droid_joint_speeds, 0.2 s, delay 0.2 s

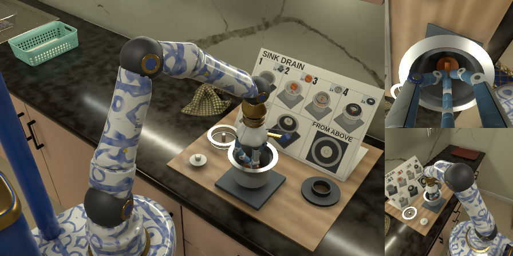R joints -24 25 -35 106 18 54 161, 496 -34 108, 1 0 -100, -100 0 -1, 6, tips 0 -12 143, 10 5 144, -10 1 146. Torso joints 526. Base. Camera -161 -618 954, 47 61 -64, 78 -63 -3

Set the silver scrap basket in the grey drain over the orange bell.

[0.05, -0.14, 0.29, -0.44, -0.26, 0.51, -1.14, 0.83, 0.000, -0.061, 0.018, 0.034, 0.020, 0.009, -0.021, 0.070, 0.004, -0.001, 0.000, 0.000, 0.00]
